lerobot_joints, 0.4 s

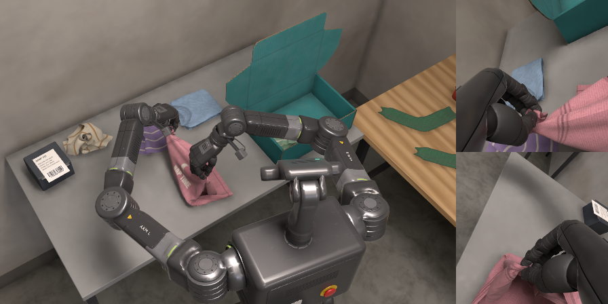R joints 80 16 -71 93 88 -73 -17, 425 75 158, 0 -5 -100, 0 100 -5, 0, tips 15 42 125, 22 55 126, 5 52 126, -13 47 122, -27 49 109. L joints 82 29 -71 62 98 -60 -34, 637 116 148, 5 -10 -99, -51 86 -11, 0, tips 13 -50 119, 21 -58 126, 3 -58 125, -13 -51 122, -27 -53 109. Torso joints 285. Base. Camera -474 423 1560, 54 -26 -80, -38 -92 3
{"right_j1.pos": 80.0, "right_j2.pos": 15.9, "right_j3.pos": -70.9, "right_j4.pos": 93.4, "right_j5.pos": 87.7, "right_j6.pos": -73.2, "right_j7.pos": -16.6, "right_grip.pos": 0, "right_thumb_x.pos": 15.4, "right_thumb_y.pos": 42.3, "right_thumb_z.pos": 124.6, "right_index_x.pos": 21.9, "right_index_y.pos": 54.9, "right_index_z.pos": 126.5, "right_middle_x.pos": 5.0, "right_middle_y.pos": 52.4, "right_middle_z.pos": 125.9, "right_ring_x.pos": -12.6, "right_ring_y.pos": 47.1, "right_ring_z.pos": 122.0, "right_little_x.pos": -27.1, "right_little_y.pos": 49.3, "right_little_z.pos": 109.5, "left_j1.pos": 81.9, "left_j2.pos": 29.1, "left_j3.pos": -70.5, "left_j4.pos": 62.0, "left_j5.pos": 97.6, "left_j6.pos": -60.3, "left_j7.pos": -33.8, "left_grip.pos": 0, "left_thumb_x.pos": 12.6, "left_thumb_y.pos": -50.0, "left_thumb_z.pos": 118.7, "left_index_x.pos": 20.9, "left_index_y.pos": -57.6, "left_index_z.pos": 125.5, "left_middle_x.pos": 3.1, "left_middle_y.pos": -57.7, "left_middle_z.pos": 125.3, "left_ring_x.pos": -12.6, "left_ring_y.pos": -50.9, "left_ring_z.pos": 121.9, "left_little_x.pos": -27.2, "left_little_y.pos": -53.2, "left_little_z.pos": 109.4, "t1.pos": 285.2, "forward.pos": 0.0, "left.pos": 0.0, "turn_left.pos": 0.0}

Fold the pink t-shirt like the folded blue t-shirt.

{"right_j1.pos": 79.9, "right_j2.pos": 16.1, "right_j3.pos": -70.9, "right_j4.pos": 93.5, "right_j5.pos": 87.7, "right_j6.pos": -73.2, "right_j7.pos": -16.6, "right_grip.pos": 0, "right_thumb_x.pos": 22.1, "right_thumb_y.pos": 87.0, "right_thumb_z.pos": 95.2, "right_index_x.pos": 18.4, "right_index_y.pos": 26.0, "right_index_z.pos": 111.4, "right_middle_x.pos": 4.9, "right_middle_y.pos": 37.4, "right_middle_z.pos": 117.4, "right_ring_x.pos": -12.6, "right_ring_y.pos": 47.0, "right_ring_z.pos": 122.0, "right_little_x.pos": -27.1, "right_little_y.pos": 49.2, "right_little_z.pos": 109.5, "left_j1.pos": 81.9, "left_j2.pos": 28.9, "left_j3.pos": -70.6, "left_j4.pos": 61.9, "left_j5.pos": 97.6, "left_j6.pos": -60.3, "left_j7.pos": -33.8, "left_grip.pos": 0, "left_thumb_x.pos": 20.5, "left_thumb_y.pos": -77.7, "left_thumb_z.pos": 99.7, "left_index_x.pos": 19.6, "left_index_y.pos": -31.6, "left_index_z.pos": 112.5, "left_middle_x.pos": 4.7, "left_middle_y.pos": -43.6, "left_middle_z.pos": 118.4, "left_ring_x.pos": -12.6, "left_ring_y.pos": -50.8, "left_ring_z.pos": 121.9, "left_little_x.pos": -27.1, "left_little_y.pos": -53.2, "left_little_z.pos": 109.4, "t1.pos": 285.2, "forward.pos": 0.0, "left.pos": -0.1, "turn_left.pos": 0.0}
